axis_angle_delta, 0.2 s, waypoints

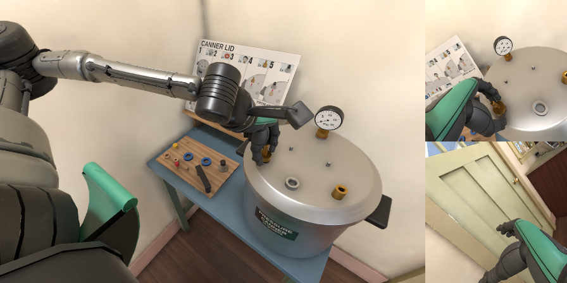R 365 -452 282, 96 22 -16, 23 -97 6, 96, tips 15 -12 123, 21 106 124, 4 106 125, -13 107 122, -28 104 102. L 407 156 286, 1 -15 -99, -100 -5 0, 35, tips 15 -22 124, 23 -72 126, 7 -72 126, -10 -40 66, -22 -39 60. Base. Head 38 38. Camera 120 53 605, 55 48 -68, 61 -79 -7

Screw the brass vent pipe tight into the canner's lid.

right position: 0.0 0.0 0.0
left position: 0.1 0.0 0.0; rotation: 0.01 0.02 1.00 26.6; gripper: 3.5; thumb: 0.0 0.1 0.0; index: 0.0 0.0 0.0; ring: 0.0 0.0 0.0; little: 0.0 0.0 -0.1
base: 0.0 0.0 0.0
